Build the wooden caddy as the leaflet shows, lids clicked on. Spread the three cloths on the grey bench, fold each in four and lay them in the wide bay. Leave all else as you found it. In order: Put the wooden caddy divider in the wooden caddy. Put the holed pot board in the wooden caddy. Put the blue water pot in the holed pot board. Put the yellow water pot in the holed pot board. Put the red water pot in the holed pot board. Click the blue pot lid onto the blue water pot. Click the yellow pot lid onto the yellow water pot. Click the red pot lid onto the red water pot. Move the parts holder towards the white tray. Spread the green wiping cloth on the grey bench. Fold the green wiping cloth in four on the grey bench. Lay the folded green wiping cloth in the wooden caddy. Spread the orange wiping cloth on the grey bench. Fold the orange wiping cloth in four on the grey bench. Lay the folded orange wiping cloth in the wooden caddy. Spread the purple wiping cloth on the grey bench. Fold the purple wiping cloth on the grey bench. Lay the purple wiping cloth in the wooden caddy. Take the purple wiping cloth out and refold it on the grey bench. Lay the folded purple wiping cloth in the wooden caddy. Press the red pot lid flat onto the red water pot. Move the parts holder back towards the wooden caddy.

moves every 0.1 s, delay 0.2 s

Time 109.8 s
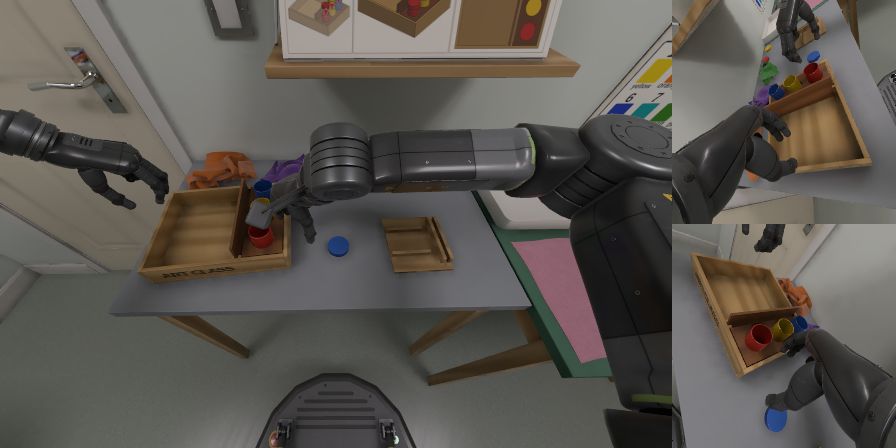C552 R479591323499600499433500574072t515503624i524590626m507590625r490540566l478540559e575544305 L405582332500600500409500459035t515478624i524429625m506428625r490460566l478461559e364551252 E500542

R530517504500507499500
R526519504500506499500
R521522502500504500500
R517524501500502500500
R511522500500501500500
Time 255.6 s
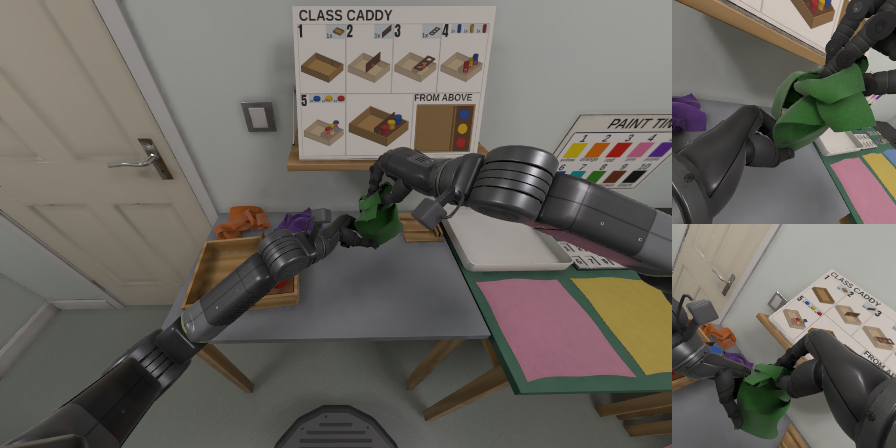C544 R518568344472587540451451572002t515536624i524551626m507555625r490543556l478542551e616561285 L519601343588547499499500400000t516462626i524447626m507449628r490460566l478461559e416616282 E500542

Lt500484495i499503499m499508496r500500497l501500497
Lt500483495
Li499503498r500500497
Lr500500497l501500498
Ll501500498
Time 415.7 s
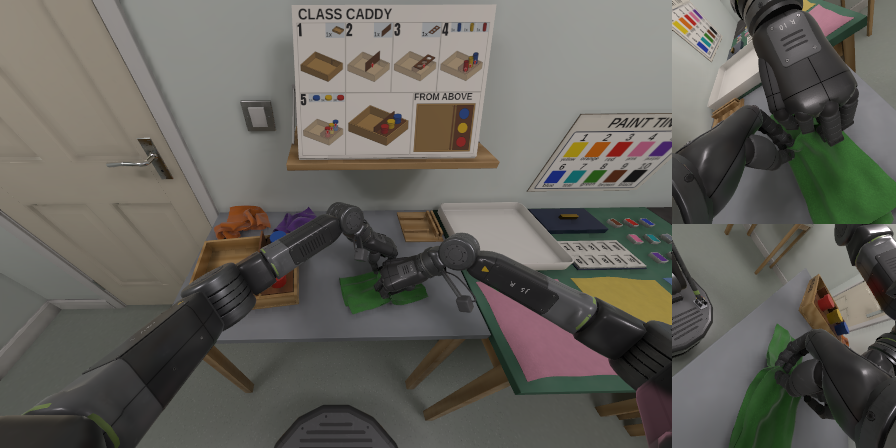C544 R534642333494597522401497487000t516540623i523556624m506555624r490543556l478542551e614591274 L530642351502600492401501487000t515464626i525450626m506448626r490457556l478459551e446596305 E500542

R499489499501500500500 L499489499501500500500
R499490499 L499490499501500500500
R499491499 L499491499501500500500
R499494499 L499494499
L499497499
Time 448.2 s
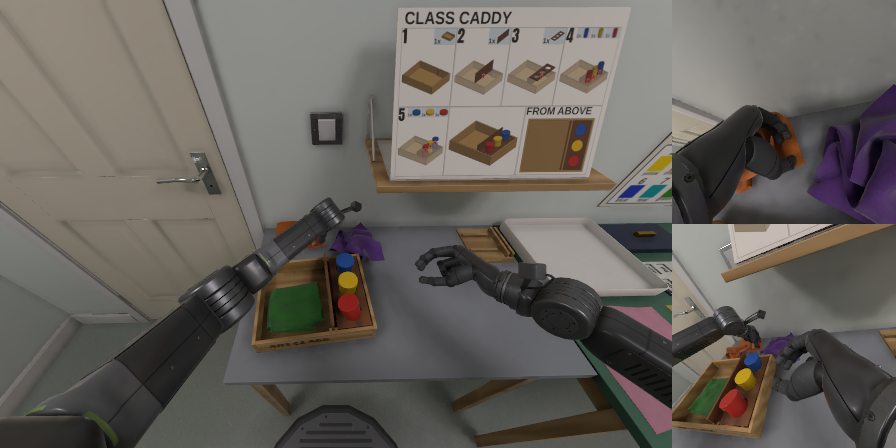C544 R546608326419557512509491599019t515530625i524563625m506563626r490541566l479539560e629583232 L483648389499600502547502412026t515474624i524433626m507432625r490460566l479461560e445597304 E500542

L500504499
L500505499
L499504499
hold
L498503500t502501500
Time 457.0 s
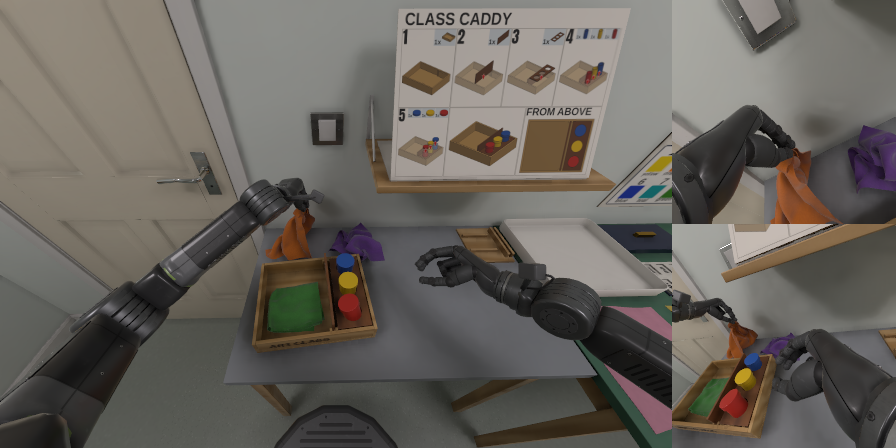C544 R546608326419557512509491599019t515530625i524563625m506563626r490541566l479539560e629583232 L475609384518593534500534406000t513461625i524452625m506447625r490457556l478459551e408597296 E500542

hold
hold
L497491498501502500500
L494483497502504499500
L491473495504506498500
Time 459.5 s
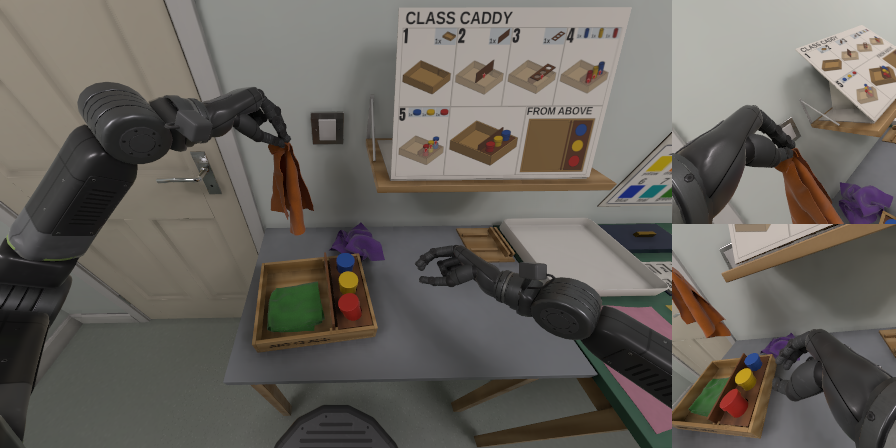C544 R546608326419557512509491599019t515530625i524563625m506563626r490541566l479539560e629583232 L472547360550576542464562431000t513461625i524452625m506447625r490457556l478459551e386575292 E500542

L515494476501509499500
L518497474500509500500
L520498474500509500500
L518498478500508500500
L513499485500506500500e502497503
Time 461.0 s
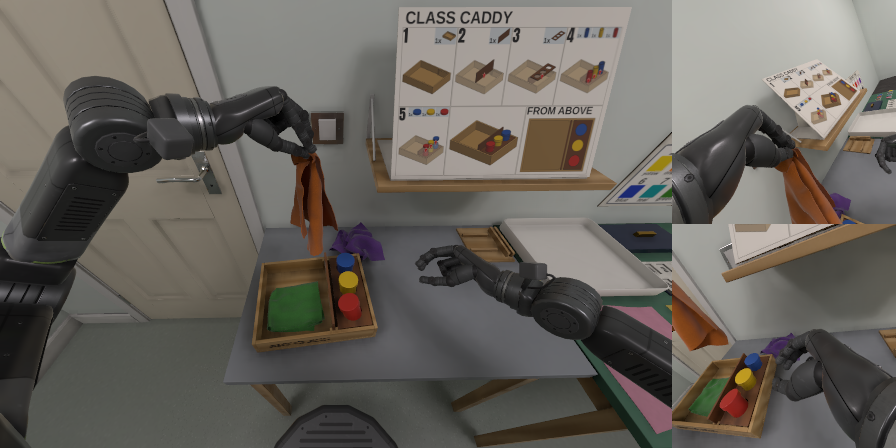C544 R546608326419557512509491599019t515530625i524563625m506563626r490541566l479539560e629583232 L486542341560574531450564442000t513461625i524452625m506447625r490457556l478459551e387573294 E500542

hold
hold
hold
hold
B500499500
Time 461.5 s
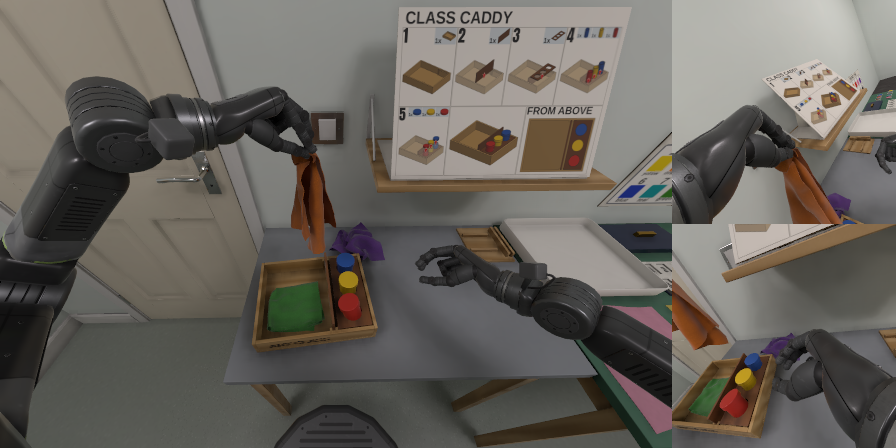C544 R546608326419557512509491599019t515530625i524563625m506563626r490541566l479539560e629583232 L486542341560574531450564442000t513461625i524452625m506447625r490457556l478459551e388573294 E500542

B497493500
B492482500
B486469500
B481457500
B477448500
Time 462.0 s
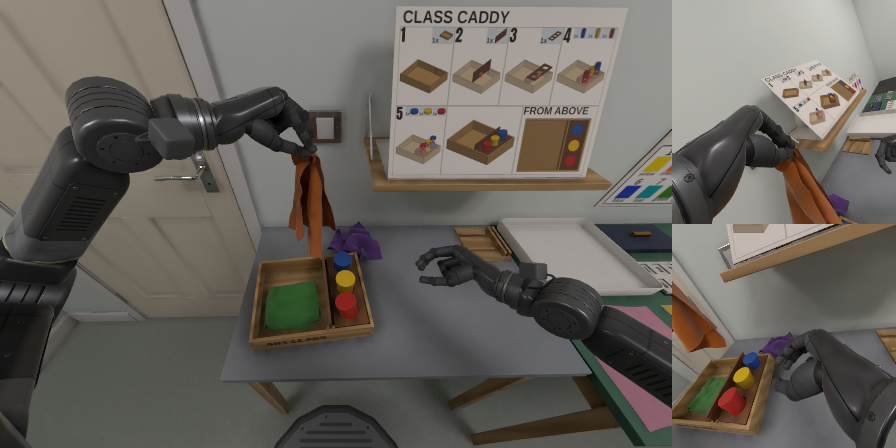C544 R547608325419558512509492599019t515530625i524563625m506563626r490541566l479539560e631583231 L487543341560574530451564442000t513461625i524452625m506447625r490457556l478459551e390573293 E500542

B475443500
B475442500
B476444500
B478450500
B481458500
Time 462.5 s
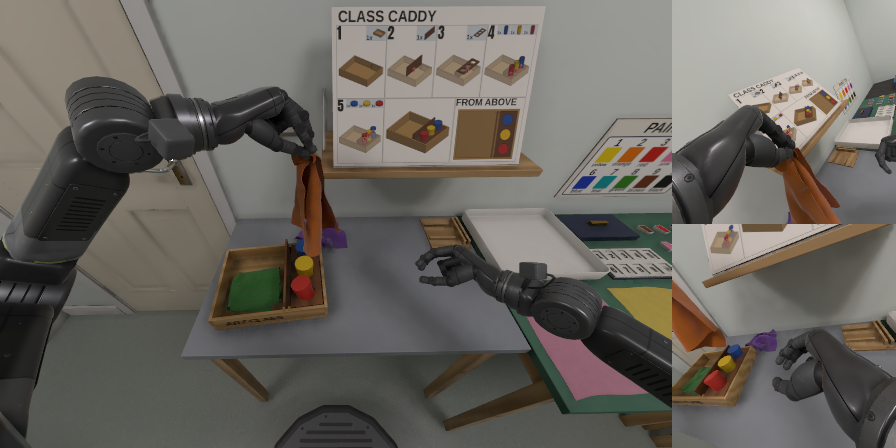C544 R546608326419557512509491599019t515530625i524563625m506563626r490541566l479539560e629583232 L486542341560574531450564442000t513461625i524452625m506447625r490457556l478459551e387573294 E500542

B486468500
B492481500
hold
hold
hold
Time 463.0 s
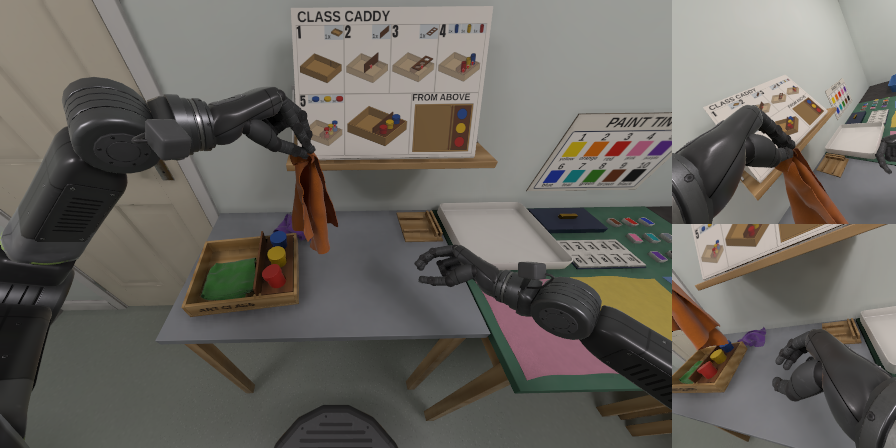C544 R545608326419557512509491599019t515530625i524563625m506563626r490541566l479539560e627584233 L485542341559574531450564442000t513461625i524452625m506447625r490457556l478459551e385573294 E500542

hold
hold
hold
hold
hold
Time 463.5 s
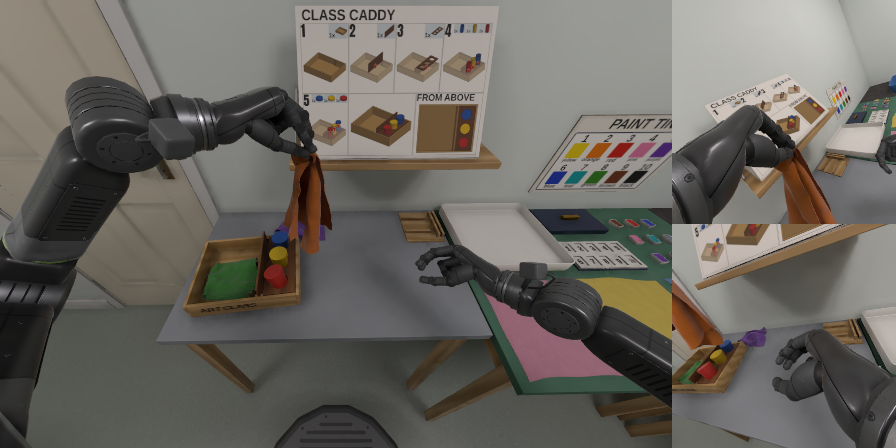C544 R546608325419557512509491599019t515530625i524563625m506563626r490541566l479539560e630583232 L486542341560574531450564442000t513461625i524452625m506447625r490457556l478459551e388573294 E500542

hold
hold
hold
hold
hold
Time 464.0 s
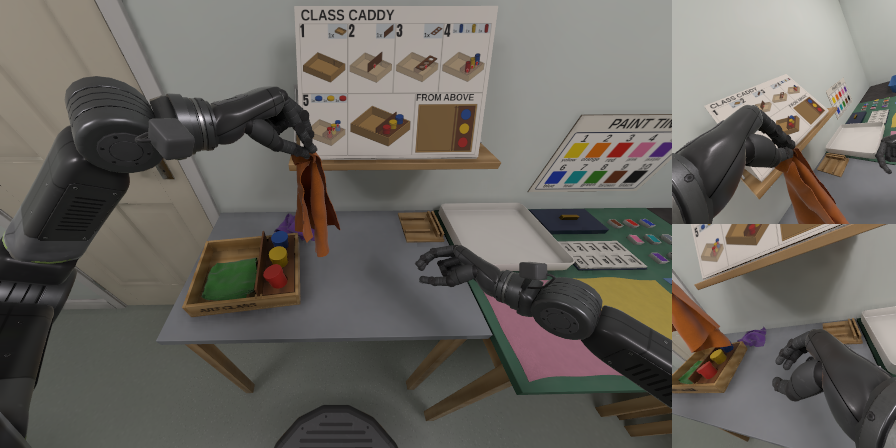C544 R546608325419557512509491599019t515530625i524563625m506563626r490541566l479539560e630583232 L486542341560574531450564442000t513461625i524452625m506447625r490457556l478459551e388573294 E500542

hold
hold
hold
hold
hold
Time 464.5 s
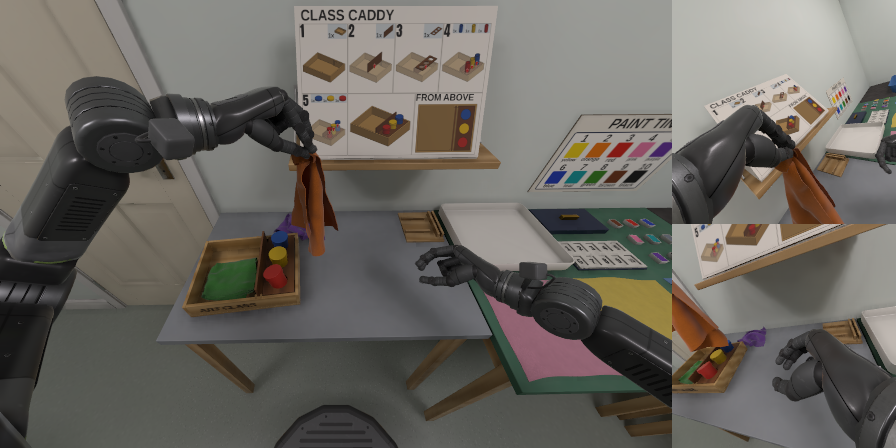C544 R546608326419557512509491599019t515530625i524563625m506563626r490541566l479539560e629583232 L486542341560574531450564442000t513461625i524452625m506447625r490457556l478459551e388573294 E500542

hold
hold
hold
hold
hold
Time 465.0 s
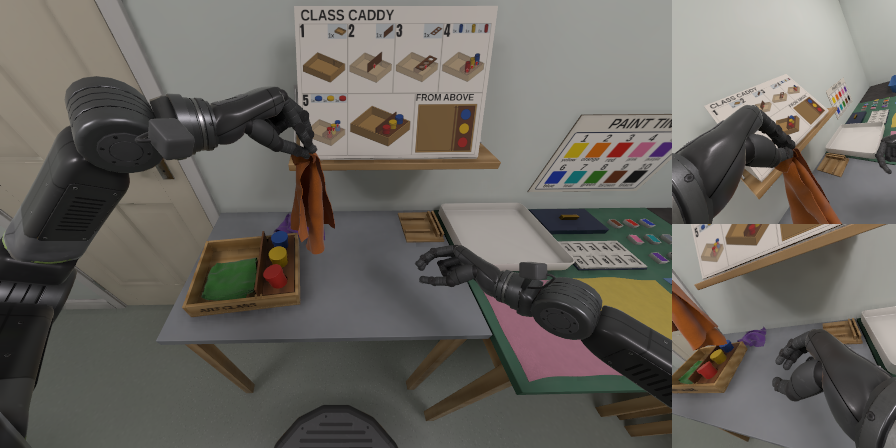C544 R546608326419557512509491599019t515530625i524563625m506563626r490541566l479539560e629583232 L486542341560574531450564442000t513461625i524452625m506447625r490457556l478459551e388573294 E500542

hold
hold
hold
hold
hold
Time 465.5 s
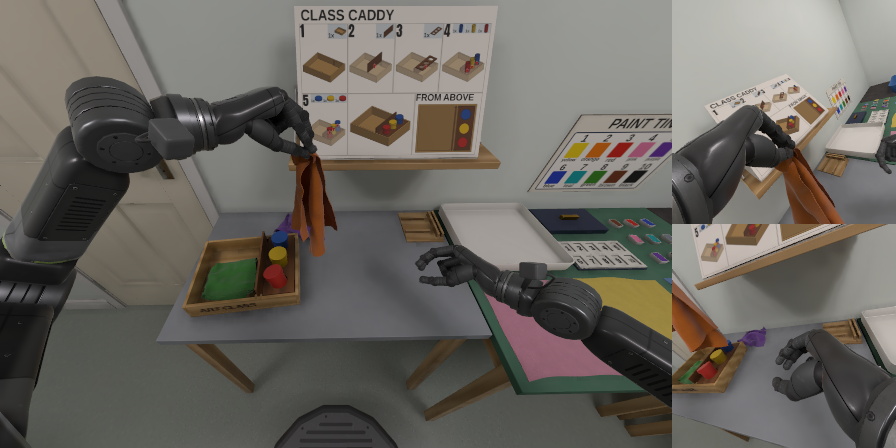C544 R546608326419557512509491599019t515530625i524563625m506563626r490541566l479539560e629583232 L486542341560574531450564442000t513461625i524452625m506447625r490457556l478459551e388573294 E500542

hold
hold
hold
hold
hold
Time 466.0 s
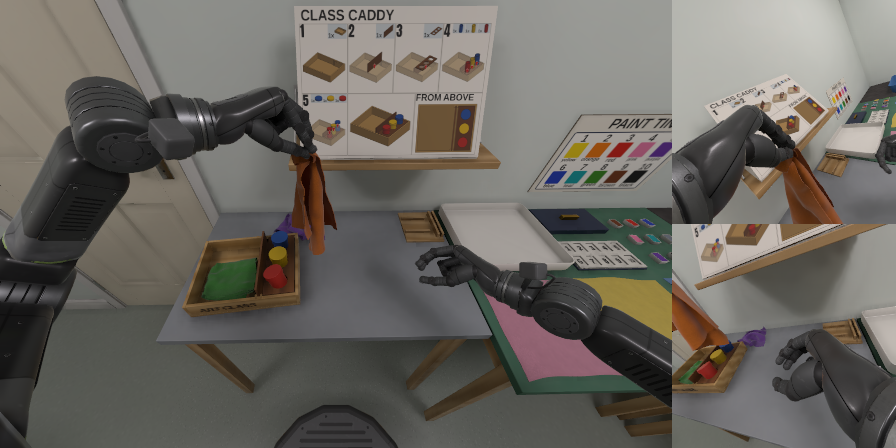C544 R546608326419557512509491599019t515530625i524563625m506563626r490541566l479539560e629583232 L486542341560574531450564442000t513461625i524452625m506447625r490457556l478459551e388573294 E500542

hold
hold
hold
hold
hold
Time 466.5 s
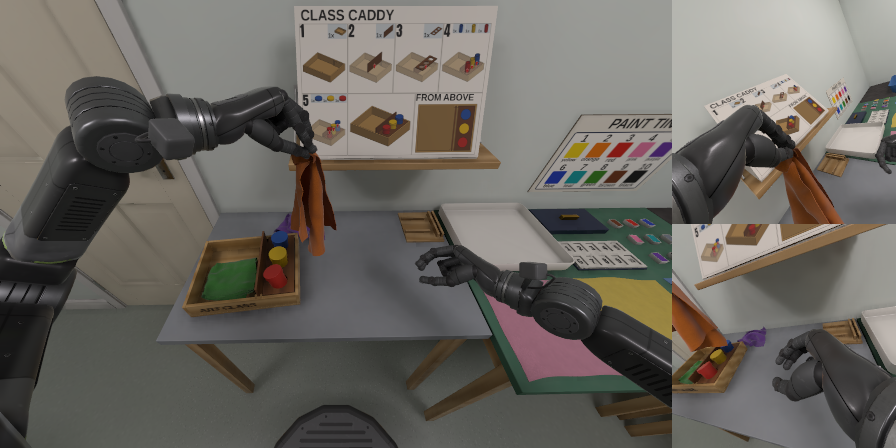C544 R546608326419557512509491599019t515530625i524563625m506563626r490541566l479539560e629583232 L486542341560574531450564442000t513461625i524452625m506447625r490457556l478459551e388573294 E500542

hold
hold
hold
hold
hold
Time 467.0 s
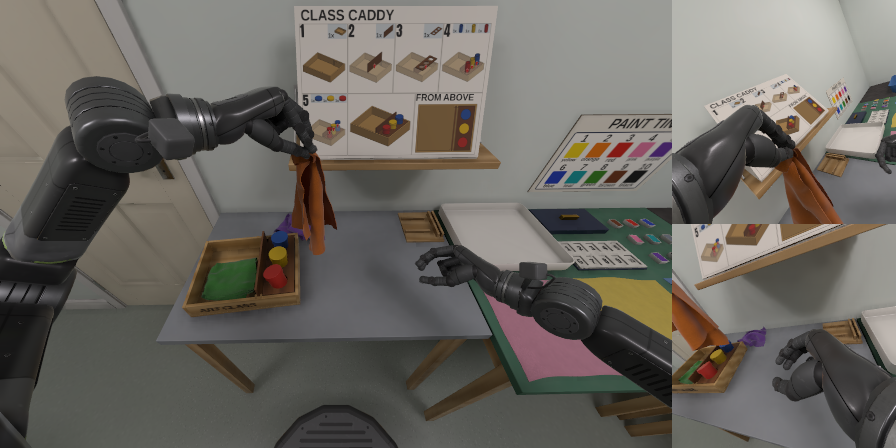C544 R546608326419557512509491599019t515530625i524563625m506563626r490541566l479539560e629583232 L486542341560574531450564442000t513461625i524452625m506447625r490457556l478459551e388573294 E500542

hold
hold
hold
hold
hold
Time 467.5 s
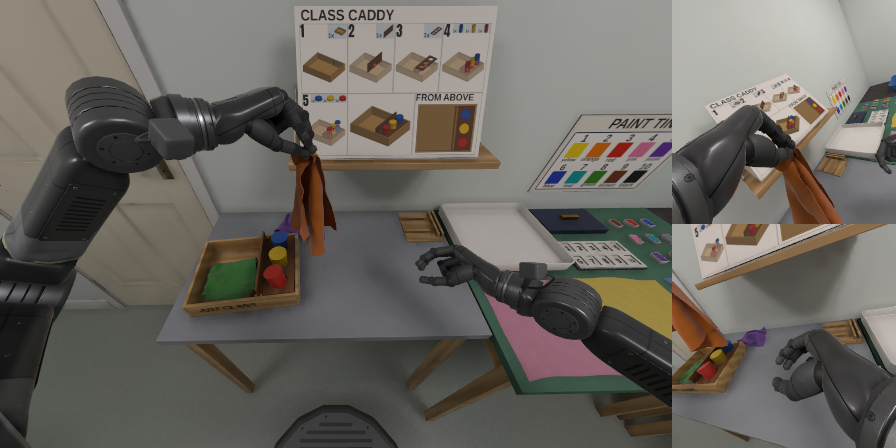C544 R546608326419557512509491599019t515530625i524563625m506563626r490541566l479539560e629583232 L486542341560574531450564442000t513461625i524452625m506447625r490457556l478459551e388573294 E500542

hold
hold
hold
hold
hold
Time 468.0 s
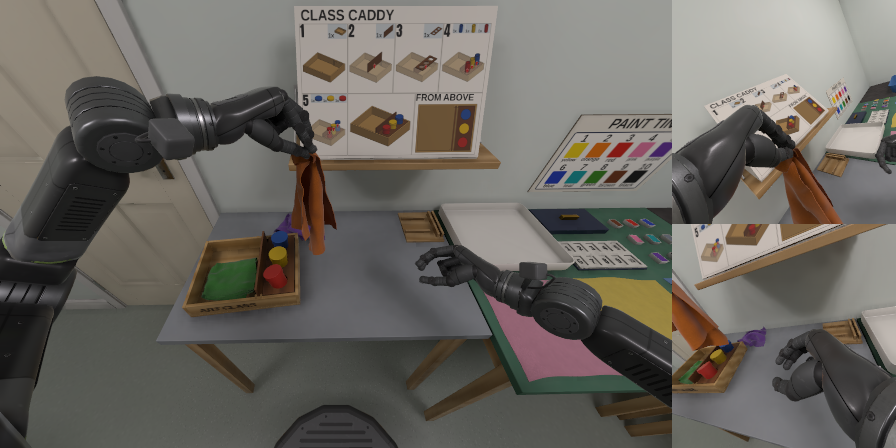C544 R546608326419557512509491599019t515530625i524563625m506563626r490541566l479539560e629583232 L486542341560574531450564442000t513461625i524452625m506447625r490457556l478459551e388573294 E500542

hold
hold
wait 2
R498499500m500501500
R492497503499502500500t500494500i500506501m500506500
R485494506499503500500i500507501m500507500
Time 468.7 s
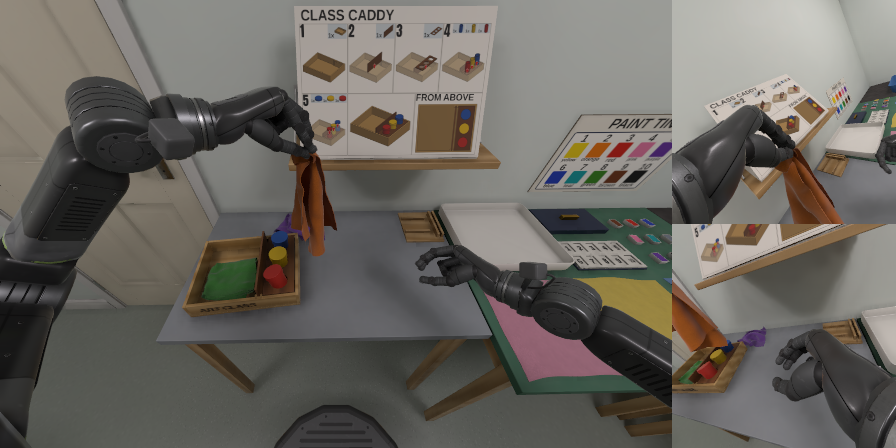C544 R546608326419557512509491599019t515530625i524563625m506563626r490541566l479539560e629583232 L486542341560574531450564442000t513461625i524452625m506447625r490457556l478459551e388573294 E500542

R476490510499505499500t500495500
R470488512498507499500
R467486514498508499500
R467486514498507499500
R468486513498507499500
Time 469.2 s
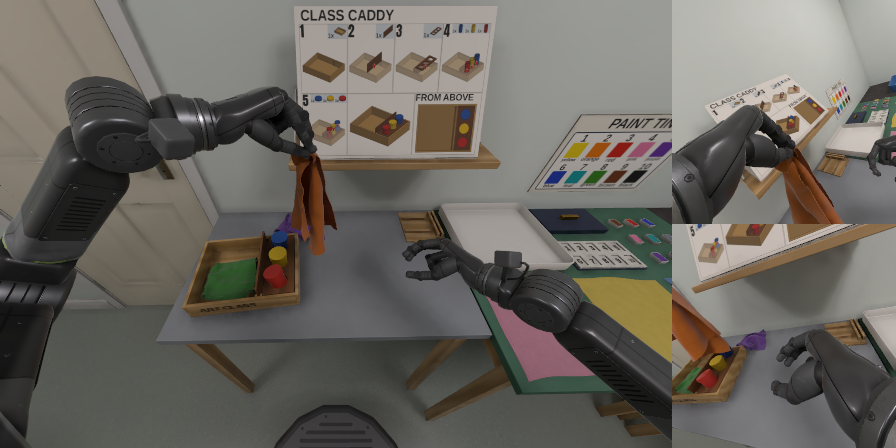C544 R538605329420558516516493599031t515524625i524570626m506570626r490541566l479539560e621600239 L486542341560574531450564442000t513461625i524452625m506447625r490457556l478459551e388573294 E500542

R467486513498508499500
R467487513498508499500
R468487513498507499500
R468487513498507499500
R469487513498507499500
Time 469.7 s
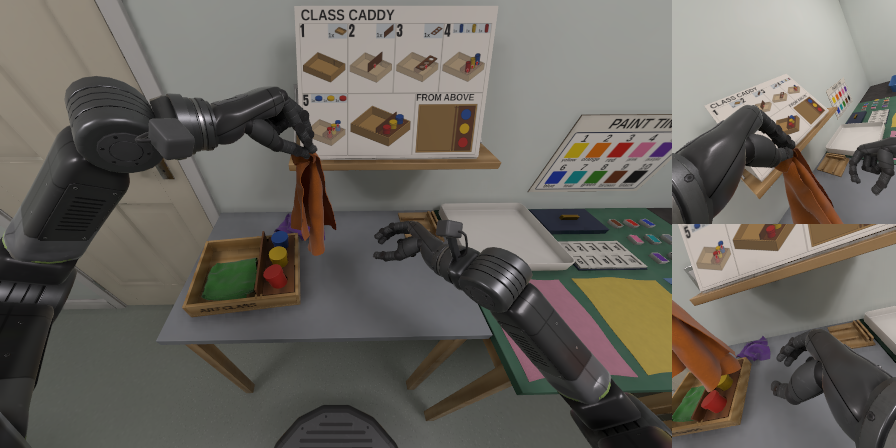C544 R523598336423560524528497596032t515524625i524570626m506570626r490541566l479539560e601615259 L486543341560574531450564442000t513461625i524452625m506447625r490457556l478459551e388573294 E500542

R474489510498506500500
R483492506499504500500
R492496502
R498498500
hold
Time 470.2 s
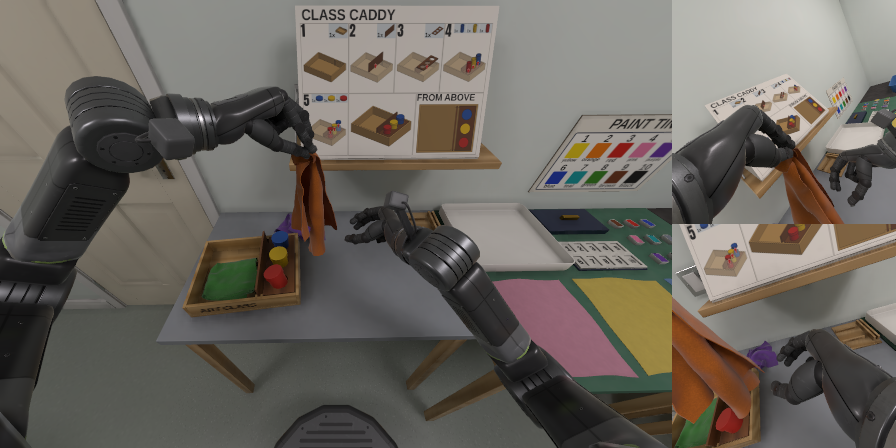C544 R508593343427561531539500592032t515524625i524570626m506570626r490541566l479539560e583618276 L486543341560574531450564442000t513461625i524452625m506447625r490457556l478459551e388573293 E500542

R501499499500500500500
hold
hold
hold
hold
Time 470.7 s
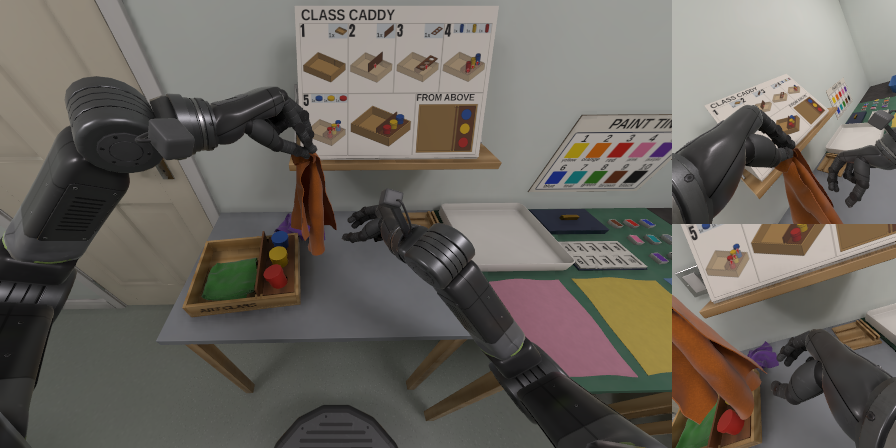C544 R507592343428562531539500592032t515524625i524570626m506570626r490541566l479539560e582618277 L486543341560574531450564442000t513461625i524452625m506447625r490457556l478459551e388573294 E500542

hold
R502499499
hold
hold
hold
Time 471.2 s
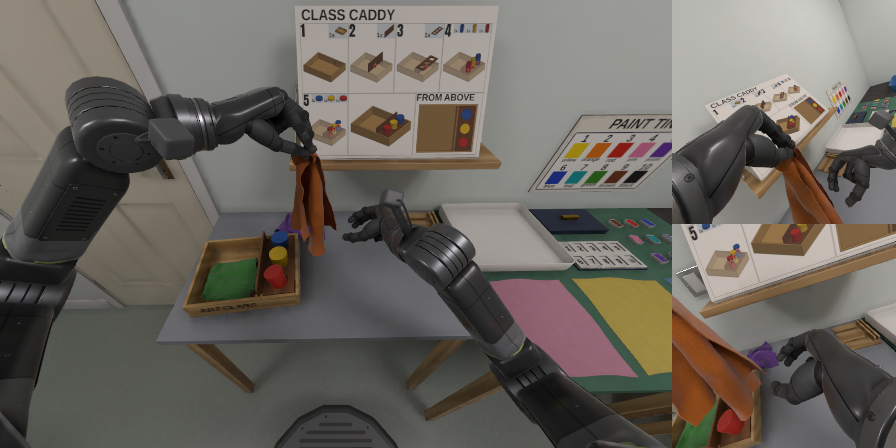C544 R507592343428562531539500592032t515524625i524570626m506570626r490541566l479539560e582618277 L486543341560574531450564442000t513461625i524452625m506447625r490457556l478459551e388573294 E500542

R498499500
R494499501
R490499503
R487499503
R486499504e489498509
R486499504e489497509
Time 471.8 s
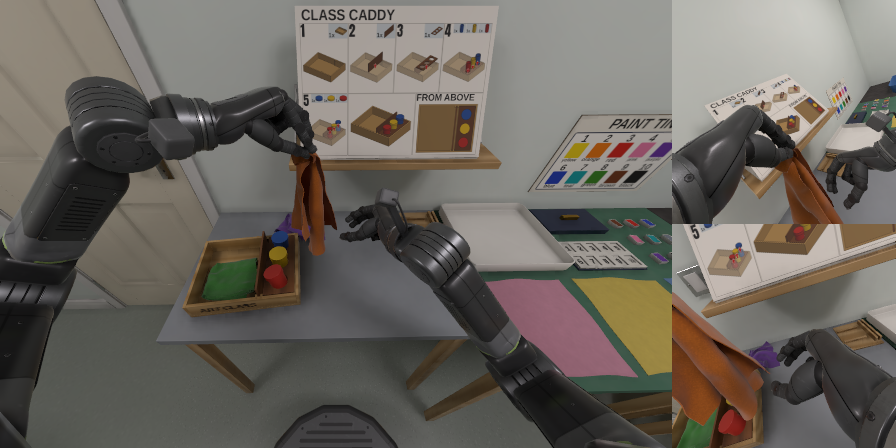C544 R506592344428562531539500592032t515524625i524570626m506570626r490541566l479539560e580618278 L486543341560574531450564442000t513461625i524452625m506447625r490457556l478459551e388573294 E500542

R486498504
R487498503
R490499503
R493499502
hold
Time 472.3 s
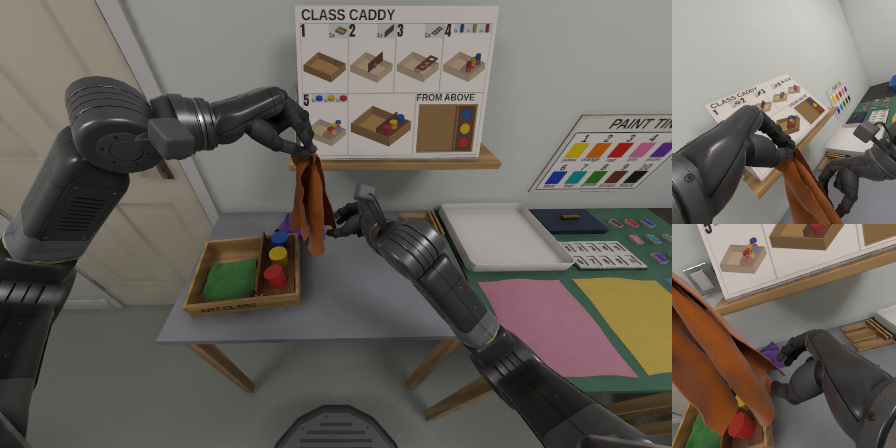C544 R498592347428562531539500592032t515524625i524570626m506570626r490541566l479539560e574617282 L486543341560574531450564442000t513461625i524452625m506447625r490457556l478459551e388573294 E500542

hold
R501499499
hold
Rt500502500i500497500m500498500
Rt500506500i500493500m500494500
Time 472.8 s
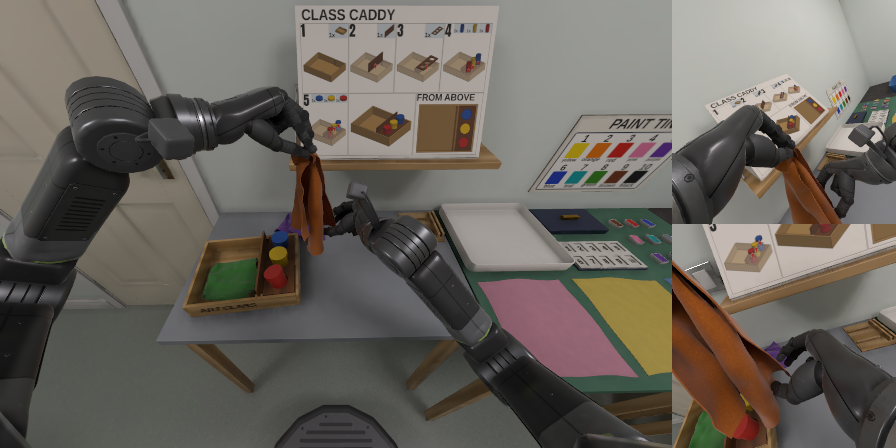C544 R495592348428562531539500592032t515524625i524570626m506570626r490541566l479539560e572617283 L486543341560574531450564442000t513461625i524452625m506447625r490457556l478459551e388573294 E500542

Ri500493500
Rt500505500i499493500m500494500
Rt500505500i499493500m500494500
Rt500504500i500493500m500494500
Rt500505500i500493500m500494500
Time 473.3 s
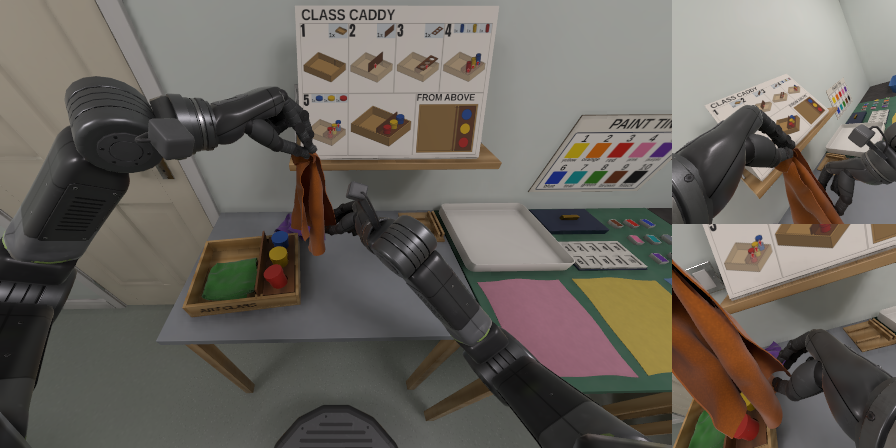C544 R495592348428562531539500592017t515530625i524561626m506563626r490541566l479539560e572617283 L486543341560574531450564442000t513461625i524452625m506447625r490457556l478459551e388573293 E500542

Rt500505499i500493499m500494499
Rt500505500i500492499m500494500
Rt500505500i500493499m500494500
Rt500504500m500495500
Rt500506500m500494500
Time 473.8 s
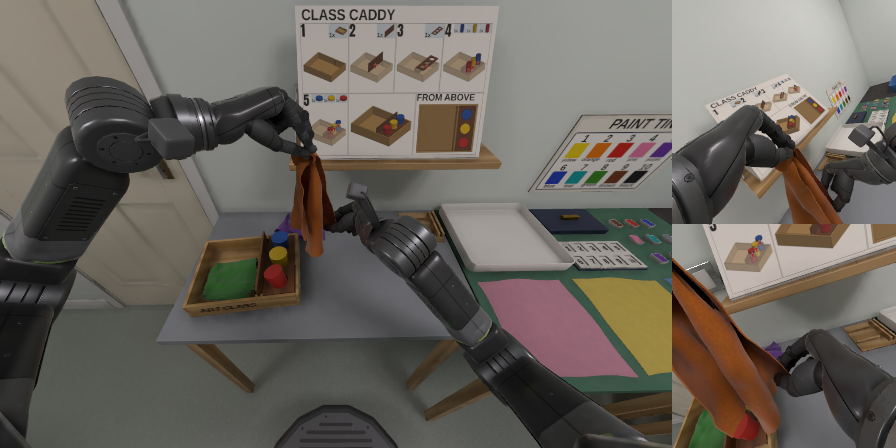C544 R495592348428562531539500592000t515537624i524550626m506553626r490541566l479539560e572617283 L486543341560574531450564442000t513461625i524452625m506447625r490457556l478459551e388573293 E500542

Rt501507499m500495499
Rt501507498i499497499m500496498
Rt502512496i498495498m499494496r500500498l500501498
Rt502515495i498494498m499493496r500500497l501500497
Rr500500497l501500497
Rr500500497l501500497
Rr500500497
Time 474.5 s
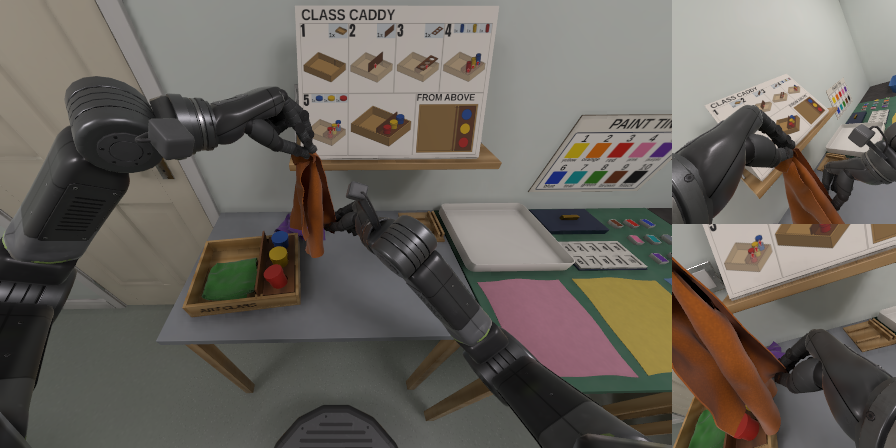C544 R495592348428562531539500592000t514538625i524548625m507550626r490541565l479539558e572617283 L486543341560574531450564442000t513461625i524452625m506447625r490457556l478459551e388573293 E500542

Rr500500497l500500498
Rr500500497l500500498
Rl500500498
Rr500501497l500501498
hold
Rl500501499
